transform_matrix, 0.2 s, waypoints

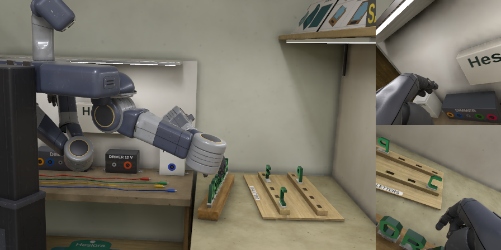R 382 -408 1021, 22 0 -98, 22 -97 5, 21, tips 15 22 124, 15 72 125, 7 44 70, -10 42 61, -22 40 55. L 386 228 1182, 34 20 -92, -53 -77 -36, 96, tips 15 12 123, 21 -106 124, 4 -106 125, -13 -107 122, -28 -104 102. Base. Camera -951 -915 1462, 89 41 -19, 42 -91 3
right matrix: 0.949 0.225 0.222 0.382 0.229 -0.973 0.004 -0.408 0.217 0.047 -0.975 1.021; gripper: 0.021; thumb: 0.015 0.022 0.124; index: 0.015 0.072 0.125; middle: 0.007 0.044 0.070; ring: -0.010 0.042 0.061; little: -0.022 0.040 0.055
left matrix: 0.780 -0.526 0.339 0.386 -0.605 -0.771 0.197 0.228 0.158 -0.359 -0.920 1.182; gripper: 0.096; thumb: 0.015 0.012 0.123; index: 0.021 -0.106 0.124; middle: 0.004 -0.106 0.125; ring: -0.013 -0.107 0.122; little: -0.028 -0.104 0.102
base: 0.000 0.000 0.000

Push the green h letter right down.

right matrix: 0.926 0.264 0.271 0.433 0.275 -0.962 -0.003 -0.397 0.260 0.078 -0.962 1.032; gripper: 0.039; thumb: 0.015 0.009 0.124; index: 0.015 0.084 0.125; middle: 0.007 0.044 0.074; ring: -0.010 0.042 0.063; little: -0.022 0.040 0.056
left matrix: 0.780 -0.527 0.337 0.388 -0.606 -0.771 0.198 0.228 0.156 -0.358 -0.921 1.182
